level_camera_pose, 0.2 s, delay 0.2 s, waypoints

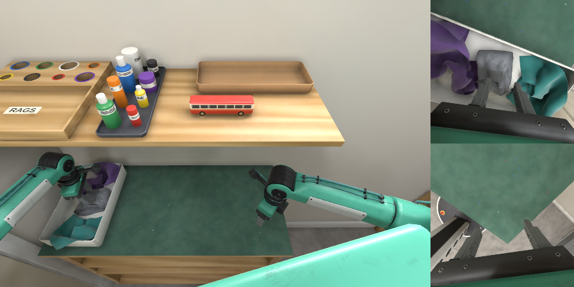R 180 702 298, -1 100 0, 64 1 77, 80. L -501 738 386, -2 100 1, 17 2 -99, 43. Base. Camera 1690, 0 75 66, 100 0 0
R545676325499600500564501577080 L375684346498600501517502401043 B500500500

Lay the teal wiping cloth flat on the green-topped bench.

L383681335499600501500501400035
